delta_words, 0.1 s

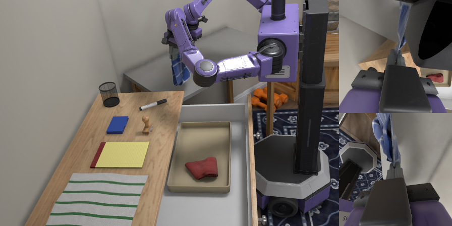R -5 794 1686, -15 97 17, -75 -22 62, 4. L -90 786 1600, -17 98 14, 73 21 -65, 7. Base. Camera 1093, -8 57 82, 99 14 0

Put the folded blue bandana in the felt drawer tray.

R right 33 down 17 away 27 tipnear 2 tipright 3 close 4 L right 30 down 15 away 26 tipnear 2 tipright 2 open 1 B500500500
